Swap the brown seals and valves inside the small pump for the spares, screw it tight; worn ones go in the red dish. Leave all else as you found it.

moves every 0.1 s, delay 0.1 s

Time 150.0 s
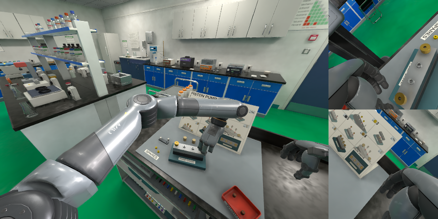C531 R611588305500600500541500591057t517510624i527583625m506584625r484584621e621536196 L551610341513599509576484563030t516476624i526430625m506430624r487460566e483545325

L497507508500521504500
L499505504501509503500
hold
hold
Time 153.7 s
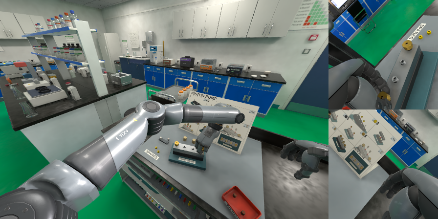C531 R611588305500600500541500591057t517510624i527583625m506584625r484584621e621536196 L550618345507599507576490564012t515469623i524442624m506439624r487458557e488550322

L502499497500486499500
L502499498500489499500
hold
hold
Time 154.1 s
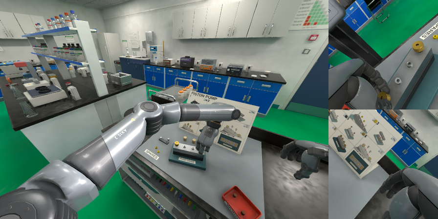C531 R611588305500600500541500591057t517510624i527583625m506584625r484584621e622536196 L550618345507599509563489577012t515469623i524442624m506439624r487458557e486551323

L502498498500485499500t510451469i498525487m500526485r500499500
L502498498500469499500t509456476i498522490m500523488
L503498497500456499500t508462481i498519492m500520490r500499499e477496510
L503498498499447499500t506468486i499516493m500516492
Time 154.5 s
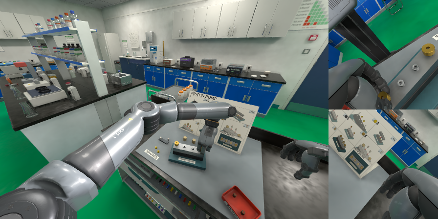C531 R611588305500600500541500591057t517510624i527583625m506584625r484584621e621536196 L550618344505599510549489586012t516469623i524442624m506439624r486457556e483551325

L503498498499443499500t504471488i499515494m500515493e460492513
L504498499499443499500t503473490i499514495m500513494
L504498500499443499500t502475491i499514495r500500501e457484506
L503498500500443499500t501476491i499513495m500512495e459477502
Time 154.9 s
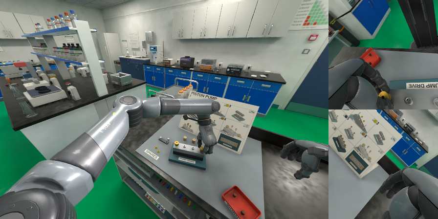C531 R611587305500600500541500591057t517510624i527583625m506584625r484584621e622536196 L550617343496599510463489592013t519470623i525441625m506439624r486457556e467548330

L503498501500447499500t501477491m500511495
L504497502499450498500t501477492i499512495e478469495
L504497502499457498500i499511496e490464492
L503496501500466498500t501478492
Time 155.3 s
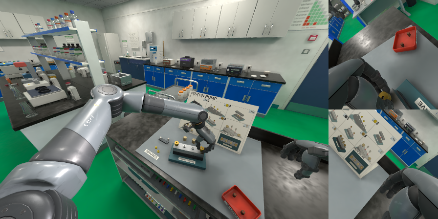C531 R611587305500600500541500591057t517510624i527583625m506584625r484584621e621536196 L551618343490599504408489537014t518470624i525441625m506439625r486457556e453537330

L504496501500471499500m500510495e508464488
L504495501500472499500e518460484
L504495501500473499500t501478493m500510496e517467485
L503496500500473499500e504489495
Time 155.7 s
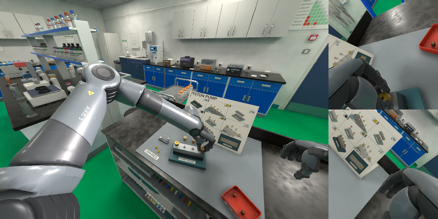C531 R611588305500600500541500591057t517510624i527583625m506584625r484584621e621536196 L551618343489599499401489490014t518471623i525442625m506439624r486457556e456521324

L502497500500472500500e490510505
L501498501500472500500t503477492i499508497e486522510
L500498501500466500500e492522509
L500498502499454500500
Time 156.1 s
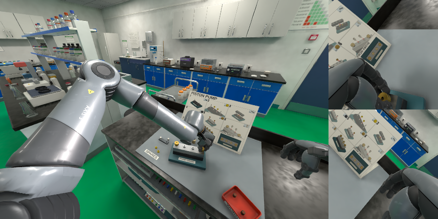C531 R611588305500600500541500591057t517510624i527583625m506584625r484584621e621536196 L551618343491599495411490455014t515471624i524443624m506439625r486457556e454523325

L500498502499445500500
L499498501499442500500e532500498
L498498501499442501500
L498498501499442501500
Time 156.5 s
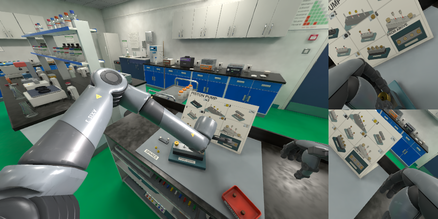C531 R611587305500600500541500591057t517510624i527583625m506584625r484584621e621536196 L551618344499599490471490405014t516470623i524442625m506438625r486457556e461527326

L497498500499442501500e538508494
L497498500499442501500
L497499499499448501500t502488497i500505498m500507497e531512493
L498499499499459500500t500499500i500501500m500501500
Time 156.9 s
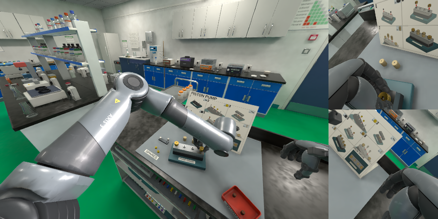C531 R611588305500600500541500591057t517510624i527583625m506584625r484584621e621536196 L551618345507599492555490417014t516470623i525442625m506438625r486457556e476530324

L498499498499472500500t500501500i500499500m500499500
L499499498t500501500i500498500m500498500
L499500499499497501500t500501500i500498500m500498500
Lt500502500i500498500m500498500
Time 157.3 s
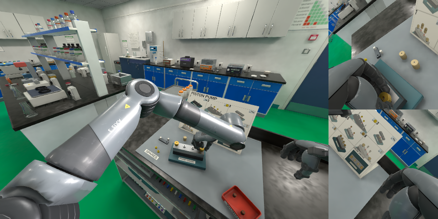C531 R611588305500600500541500591057t517510624i527583625m506584625r484584621e621536196 L550617345510599496584489447018t516473624i525440625m506436626r486457556e483533322

Lt500506500i501491500m500494500r500501503
L500500500t500505499i501491499m500496499r500501505
L500500500500508500500t500501500i501494500r500501505
L500501500500522500500i500499500r500501505
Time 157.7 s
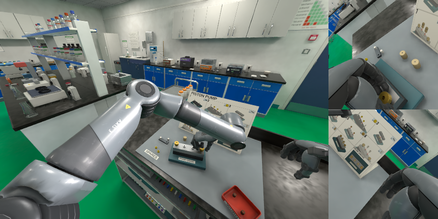C531 R611588305500600500541500591057t517510624i527583625m506584625r484584621e621536196 L550617345509599495585490448029t516477624i525432625m506431625r487458559e483534322

L500501500501536500500r500501504e482488504
L501499499501547500500r500502504
L501496499501552500500e469486505
L502496499501553500500t500499500e466489505
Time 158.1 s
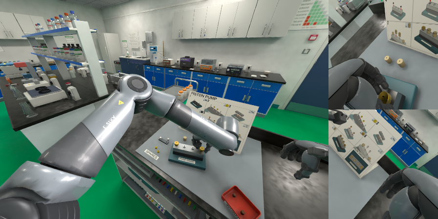C531 R611588305500600500541500591057t517510624i527583625m506584625r484584621e621536196 L550618345505600492549490413029t516476624i526431625m506431625r487459565e476530324

L502497498500553500500e464493505
L502499498500554500500
L501500499501554499500e466499503
L501500499501554499500
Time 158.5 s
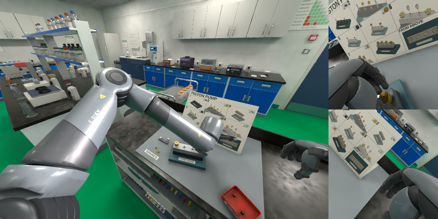C531 R611588305500600500541500591057t517510624i527583625m506584625r484584621e621536196 L551616344497599490471490405028t516475624i526431625m506431625r487460566e461527326

L501499499500549499500
L501499499500541499500e490495498
L501498500501537499500e501487495
L501498501501534500500
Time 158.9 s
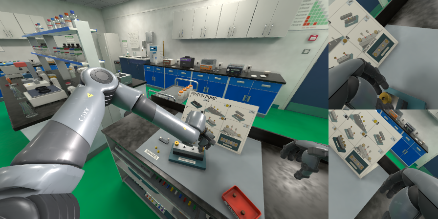C531 R611588305500600500541500591057t517510624i527583625m506584625r484584621e621536196 L551617343491599495415490449028t516475624i526431625m506431625r487460566e453525326

L500499501501532500500
L499499500501530500500e498513505
L498500500501531500500
L498501500501536501500
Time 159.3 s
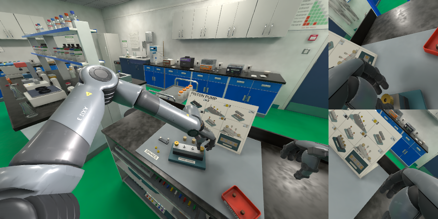C531 R611588305500600500541500591057t517510624i527583625m506584625r484584621e621536196 L551616343490600500401490490028t516475624i526431625m506431625r487460566e453525326

L498502500500541501500e504535509
L498501499500545501500
L498501498501550501500
L498501499501553501500e534523501
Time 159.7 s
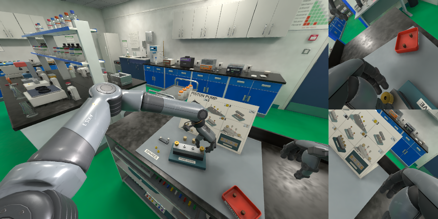C531 R611587305500600500541500591057t517510624i527583625m506584625r484584621e621536196 L551616343492600506415490552028t516475624i526431625m506431625r487460566e454540330

L498501500501554501500
L498500500501555501500e543513493
L498501500501555501500
L498501501502555501500e543506489
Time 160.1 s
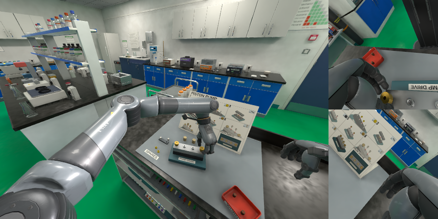C531 R611588305500600500541500591057t517510624i527583625m506584625r484584621e621536196 L550616344499599510479490597028t516475624i526431625m506431625r487460566e470548329

L498502502502555501500
L498502503503554501500t500494500i500505500m500505500e529501489
L498503503503554501500
L499502503503551501500t500495500i500505500m500505500e512495494
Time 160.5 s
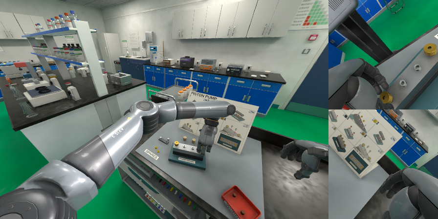C531 R611588305500600500541500591057t517510624i527583625m506584625r484584621e621536196 L550617344508599508557489582026t516474624i525432625m506432625r487460566e484551324

L500501501502541501500t500500499i500505500m500505500
L499500500502528501500t500500499i500505500m500505500
L499499501502513501500i500505500m500499500
Lt500495499i500501499m500501499
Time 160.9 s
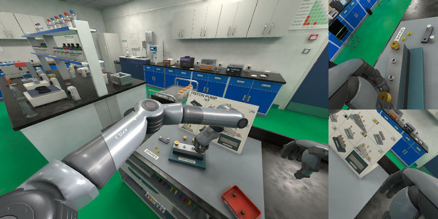C531 R611587305500600500541500591057t517510624i527583625m506584625r484584621e621536196 L550617345511599503593489534018t517473624i525439625m506439625r487460566e487549323

Lt501487498i500503499m500504498r500499498
Lt502484496i500504498m500507497r500500497
Lt502486496r500500497
L499500500500498500500t502484495i500506498m500509496r500500497
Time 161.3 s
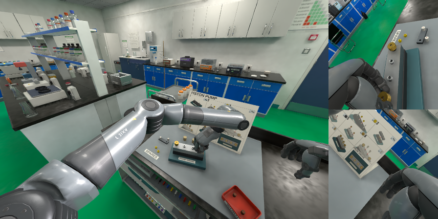C531 R611587305500600500541500591057t517510624i527583625m506584625r484584621e621536196 L550617345510599504594489531016t516471624i525440624m506438625r487460565e487549323

L500499500500486500500t502483495m500510496r500500497
L500499499500472500500t502481494i499507498r500500497
Re500499500 L501499498499459500500t503480493i499508497m500511495r500500497e498502501
L501499498499451499500t503480494
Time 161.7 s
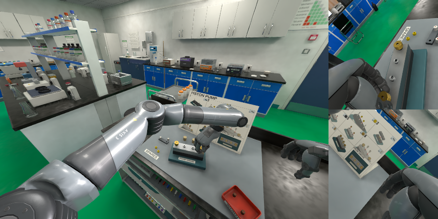C531 R611587305500600500541500591057t517510624i527583625m506584625r484584621e621536196 L550617345509599506586489550015t516470623i525440624m506438624r487460561e487550323

L501499498499447499500r500499498
L501498498499446499500e474498513
L502499498499446500500
L502498498499446500500t502481494m500511496r500499499e462492512
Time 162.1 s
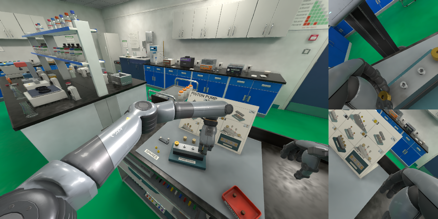C531 R611588305500600500541500591057t517510624i527583625m506584625r484584621e621536196 L550617344503599511526489596014t517470623i525440624m506438624r487459558e480551326

L503498499499447499500
L503498499500446499500
L503498500500445499500e460479503
L503498500499446499500
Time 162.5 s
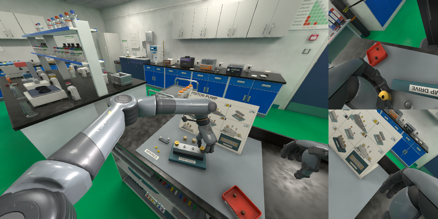C531 R611587305500600500541500591057t517510624i527583625m506584625r484584621e621536196 L551617343494599510448489584014t518470623i525440624m506439624r487458557e463547330

L504498501499450499500
L504497501499453498500e488463492
L504496500500459498500e502454488
L505496500500466498500e511457486
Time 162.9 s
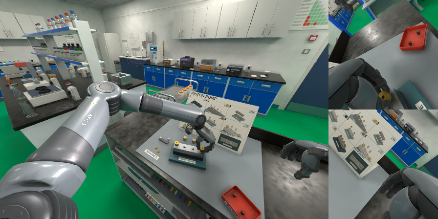C531 R611588305500600500541500591057t517510624i527583625m506584625r484584621e622536196 L551618343489599503404489524014t517470624i525440624m506439624r487458557e453534329

L505496500500470499500e516463485
L504496500500471499500e511478490
L503497500499470499500e497500500
L502498500499467499500e489517508
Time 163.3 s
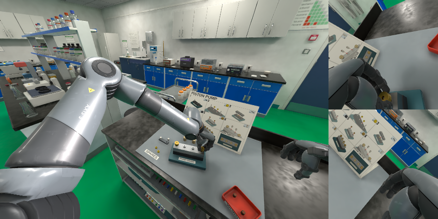C531 R611588305500600500541500591057t517510624i527583625m506584625r484584621e621536196 L551618343489599498402489481014t517471624i525441624m506439625r487458557e457519323

L502498501500464500500
L502498501500458500500
L501499501500451500500e518505501
L500499501500446500500
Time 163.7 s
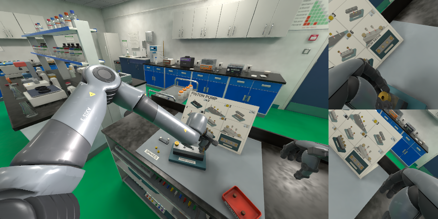C531 R611588305500600500541500591057t517510624i527583625m506584625r484584621e622536196 L551618343493599492430490429014t516471624i525441624m506439625r487458557e455525326

L500499501499445500500e534500496
L499499501499445500500
L499499501499446501500
L499499501499445501500e536510494
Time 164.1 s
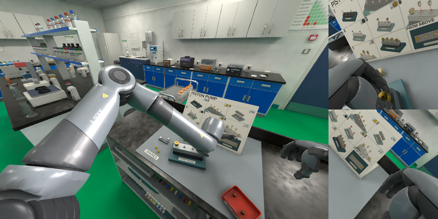C531 R611588305500600500541500591057t517510624i527583625m506584625r484584621e621536196 L551618344502599489503489401014t516470624i525441624m506438625r487458557e468525325

L498499500499446501500t503482494i500506498m500510495r500499499
L498499500499452501500t501492498i500503499m500504498
L499499500499463501500t499500500i500499500m500499500r500501500e521511495
L499499499499477501500t500501500r500501501
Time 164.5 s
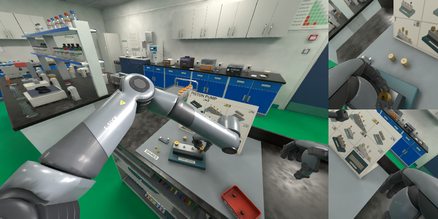C531 R611588305500600500541500591057t517510624i527583625m506584625r484584621e621536196 L550618345509599494572489432015t516471624i525440624m506438624r486457556e480531323

Lt501501500i500498500m500499500
Lt501502500i500498500m500498500
Lt500503500i500496500m500496500
L500500500500500500500t501504500i501493501m500495500r500501504
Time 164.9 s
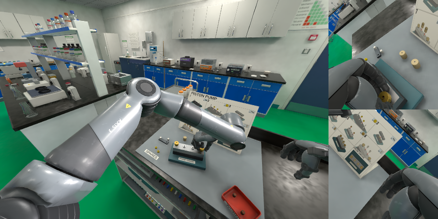C531 R611588305500600500541500591057t517510624i527583625m506584625r484584621e621536196 L550617345509599495585490448020t516473624i525438624m506436625r487458557e484532322

L500500500500503500500t501502500r500501505
L500500500500516500500r500501506
L501500500500530500500t500499500i500499500r500501505e485490503
L501498500501543500500r500500504
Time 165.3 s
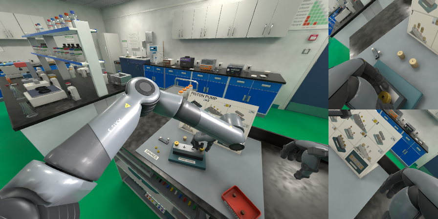C531 R611588305500600500541500591057t517510624i527583625m506584625r484584621e621536196 L550617345509599494579489439029t517476624i525431625m506431625r487459562e482531322

L501497499501550500500e471486505
L502496498501553500500r500500501
L502497498501554500500e465491505
L502498499501554500500
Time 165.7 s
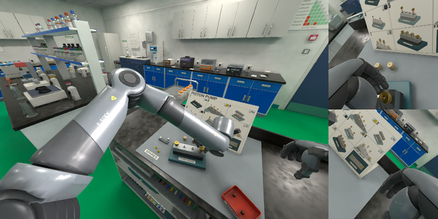C531 R611587305500600500541500591057t517510624i527583625m506584625r484584621e621536196 L551616344502599490520490402028t517475624i526431625m506431625r487459566e471526324

L502499499501554500500e466498504
L501500499500554499500
L501500499500552499500e475499501
L500499499501546499500
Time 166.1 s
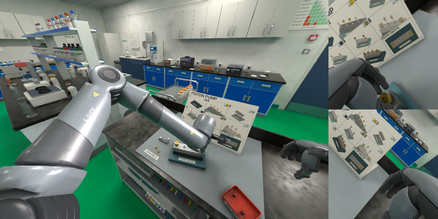C531 R611588305500600500541500591057t517510624i527583625m506584625r484584621e621536196 L552616343494599492442490420028t517475624i526431625m506431625r487460566e457525326

L501498499501540499500e498489495
L501499500500536500500
L501498501501533500500
L500499500501531500500e497511505
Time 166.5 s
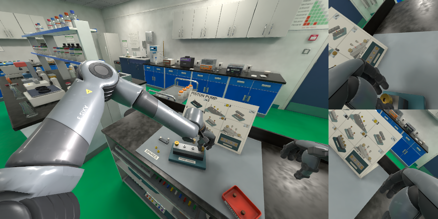C531 R611587305500600500541500591057t517510624i527583625m506584625r484584621e621536196 L551616343490599497405490470028t517475624i526431625m506431625r487460566e454521325

L498500500501531500500
L498501500501534501500
L498502500501540501500e501536510
L498501499500544501500
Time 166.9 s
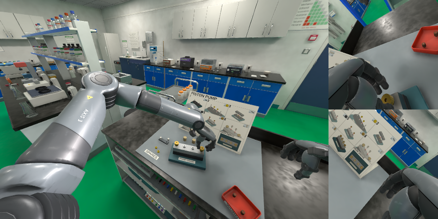C531 R611588305500600500541500591057t517510624i527583625m506584625r484584621e621536196 L551616343490599502401490511028t517476624i526431625m506431625r487460566e452531328

L498501499500549501500e522530505
L498501499501553501500
L498501499501554501500e538521498
L498501500501555501500
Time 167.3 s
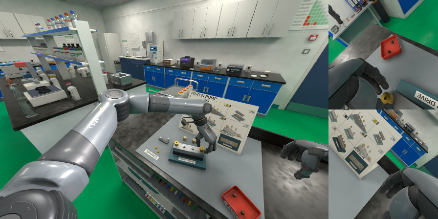C531 R611588305500600500541500591057t517510624i527583625m506584625r484584621e621536196 L551616343494599509439490579028t517476624i526431625m506431625r487460566e460544330

L499500501501554501500e545509490
L498501501502554501500
L498501502502555501500e537503486
L499502502502555501500t500495500i500505500m500505500
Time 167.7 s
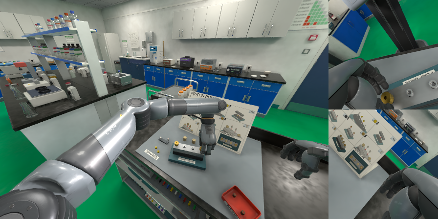C531 R611588305500600500541500591057t517510624i527583625m506584625r484584621e621536196 L550616344503599510516490598028t517476624i526431625m506431625r487460566e478550327

L499502503503554501500t500494500i499506500m500506500e523498490
L499503503503552501500t500494500i499506500m500506500
L499501503502543501500t500500499i499506500m500506500
L500500501502530501500i499506500m500506500
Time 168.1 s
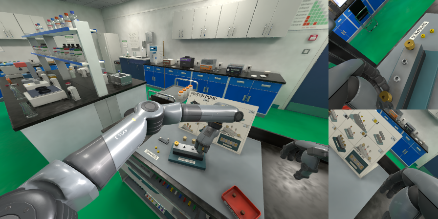C531 R611588305500600500541500591057t517510624i527583625m506584625r484584621e621536196 L550617345510599505582489556019t517472624i525437625m506436625r487460566e487550323

L500500501502516500500t500495499i500502499m500501499
Lt501486497i500504498m500503498r500500499
Lt502480495i499507497m500505497r500500497
Lt502478494i499509497m500508497
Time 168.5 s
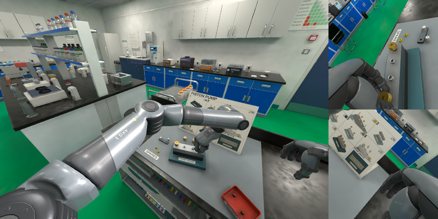C531 R611588305500600500541500591057t517510624i527583625m506584625r484584621e621536196 L550617345511599503594489531017t517472624i525438625m506439625r487460566e487550323

L499499500501495501500t502478493i499511496m500509495r500500497
L499500500501482500500m500510495r500500497e502498499
L499500499500469500500r500500497
L500499498499456500500r500500497
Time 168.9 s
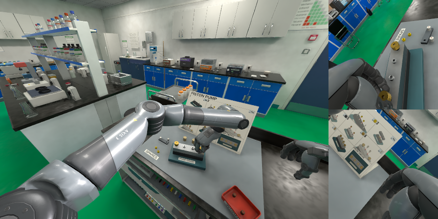C531 R611588305500600500541500591057t517510624i527583625m506584625r484584621e621536196 L550617345510599505590489542015t516470624i525439624m506438624r487460562e488549323

L501499498499449499500e489503507
L501499498499447499500t504478493r500499497
L501499498499446499500e471497513
L502499498499446500500
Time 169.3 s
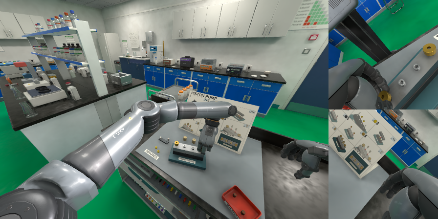C531 R611587305500600500541500591057t517510624i527583625m506584625r484584621e621536196 L550617344505599510539489591015t516470624i525439624m506438624r487459559e483551325

L502499498499446500500m500510496r500499499e460491511
L502499498499446499500
L503498499499446499500
L503498500499446499500e463480502
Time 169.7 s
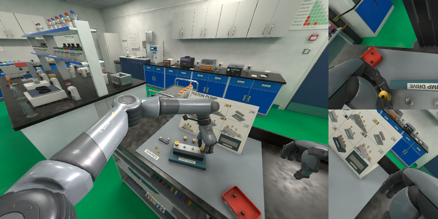C531 R611588305500600500541500591057t517510624i527583625m506584625r484584621e621536196 L551617343496599511460489591015t517470624i525439624m506439624r487458557e466547330

L504498500499448499500
L504498500500452498500e480469495
L504497500500457498500e491464492
L505497500499463498500e503459488
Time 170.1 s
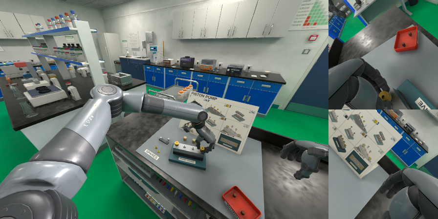C531 R611588305500600500541500591057t517510624i527583625m506584625r484584621e622536196 L551618343490599505407489536015t517470624i525439624m506439624r487458557e453537330

L505497500499468498500e513459486
L505496500500472499500e518463485
L505496500500473500500e512477489
L504497500500470500500e498498499
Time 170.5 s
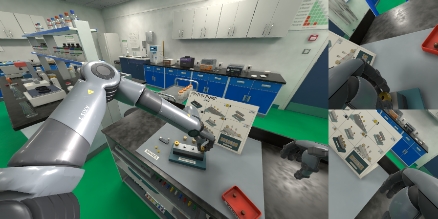C531 R611587305500600500541500591057t517510624i527583625m506584625r484584621e622536196 L551618343490599499401490491014t517471624i525441624m506439624r487458557e457520324

L502498501500467500500t503477492i500506498r500499500e489516508
L502498501500464500500
L501499501500458500500
L501499501500451500500e519503500
